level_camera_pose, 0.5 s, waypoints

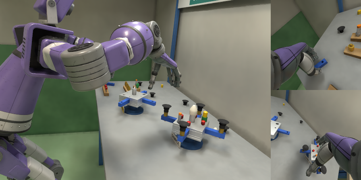R 121 217 758, 0 100 0, 84 0 54, 96, tips 15 -12 123, 21 106 124, 4 106 125, -13 107 122. L -175 400 1514, 1 100 -1, -34 0 -94, 35, tips 15 -21 124, 23 -72 125, 6 -72 125, -10 -40 66. Base. Camera 468, 2 31 95, 100 -6 0
R530554439500600500584500554096t500500500i500500500m500500500r500500500 L456600628501600499466500406035t500500500i500500500m500500500r500500500 B500500500

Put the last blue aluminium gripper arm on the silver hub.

L453607634500600500476500403035r500500499
